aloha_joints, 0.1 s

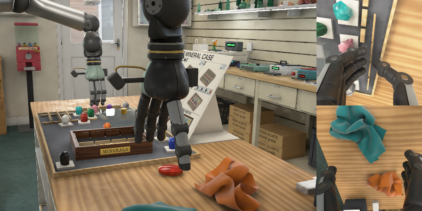R joints 130 68 -133 107 -81 11 34, 464 -443 148, 1 -1 -100, 0 100 -1, 126, tips 0 -75 145, 23 74 147, 0 74 147, -23 74 147. L joints 104 61 -122 84 -67 16 27, 538 440 50, 1 -14 -99, -5 99 -14, 10, tips 0 15 145, 23 -13 146, 0 -13 146, -23 -13 147. Torso joints 780. Base. Camera 230 -982 345, 37 90 -21, 93 -38 1
[1.818, 1.061, -2.133, 1.467, -1.170, 0.281, 0.465, 0.08, 0.000, 0.015, 0.145, 0.023, -0.013, 0.146, 0.000, -0.013, 0.146, -0.023, -0.013, 0.147, 2.276, 1.193, -2.330, 1.864, -1.411, 0.195, 0.593, 1.00, 0.000, -0.075, 0.145, 0.023, 0.074, 0.147, 0.000, 0.074, 0.147, -0.023, 0.074, 0.147, 0.780, 0.000, 0.000, 0.000]

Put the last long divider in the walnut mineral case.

[1.784, 1.056, -2.132, 1.458, -1.139, 0.272, 0.465, 0.08, 0.000, 0.015, 0.145, 0.023, -0.012, 0.146, 0.000, -0.013, 0.147, -0.023, -0.012, 0.147, 2.277, 1.193, -2.330, 1.864, -1.411, 0.195, 0.593, 1.00, 0.000, -0.075, 0.145, 0.023, 0.074, 0.147, 0.000, 0.074, 0.147, -0.023, 0.074, 0.147, 0.780, 0.000, 0.000, 0.000]
